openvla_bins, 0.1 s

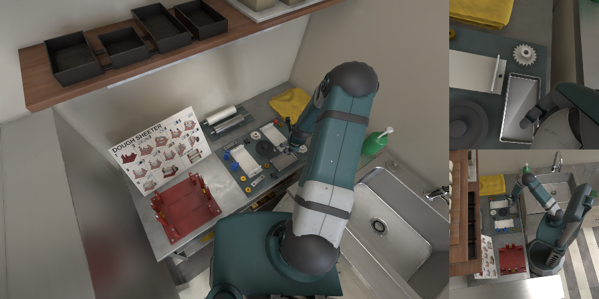R 277 8 979, -57 33 75, 82 24 52, 27, tips 15 18 125, 15 75 125, 6 44 74. Base. Camera 971, 0 -53 -85

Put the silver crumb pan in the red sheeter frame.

136 135 130 125 138 150 59 128 123 128 128 134 128 128 128 128 128 128 128
